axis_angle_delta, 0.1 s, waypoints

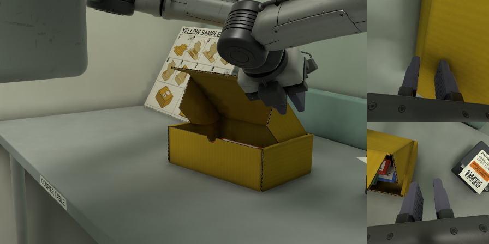R 498 -27 173, 73 19 -65, 45 -86 25, 20. L 610 173 116, -17 -3 -98, -97 -16 18, 26. Base. Camera -137 -636 336, 55 80 -23, 82 -57 0

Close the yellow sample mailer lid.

right position: -1.1 0.2 3.5; rotation: -0.59 0.27 0.76 18.4
left position: -0.1 0.1 -0.2; rotation: -0.21 -0.90 0.38 0.3; gripper: 2.6
base: 0.0 0.0 0.0
